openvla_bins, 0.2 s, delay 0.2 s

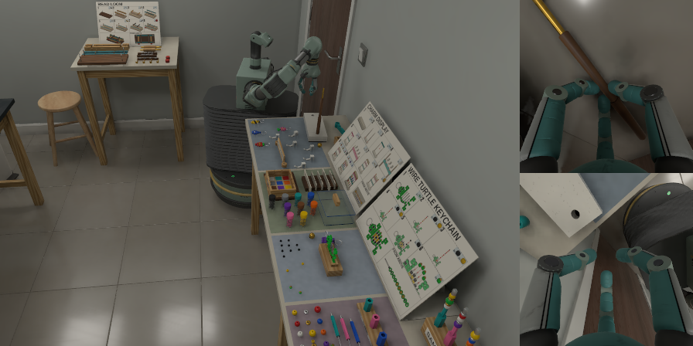R 251 -421 2104, -3 79 61, -46 -55 69, 31, tips 0 -24 146, 21 12 146, -20 12 147. L 140 -86 3180, -3 79 61, 11 -61 79, 13, tips 0 11 145, 12 -11 143, -12 -11 143. Base. Camera 1867, 3 -79 -61

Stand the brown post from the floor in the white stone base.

128 128 128 128 128 128 56 128 128 128 128 128 128 128 128 128 128 122 123 128 128 128 0 128 128 128 128 128 128 128 128 128 128 128 128
